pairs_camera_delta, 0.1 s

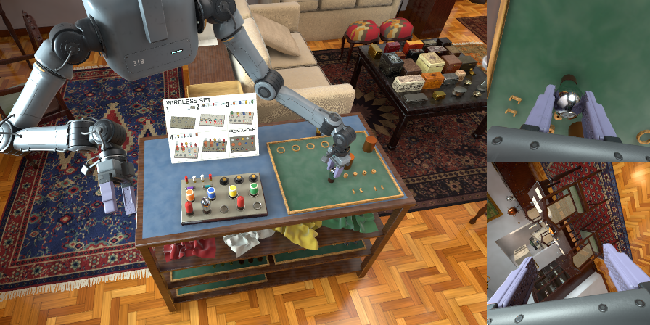R -316 120 873, 23 95 -21, 14 18 97, 94. L 394 37 1476, 0 66 75, -42 -68 60, 39. Base. Camera 2030, 0 -66 -75

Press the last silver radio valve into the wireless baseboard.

R: position x=+0 y=+0 z=+0 | L: position x=+0 y=+0 z=+0 grip=-6
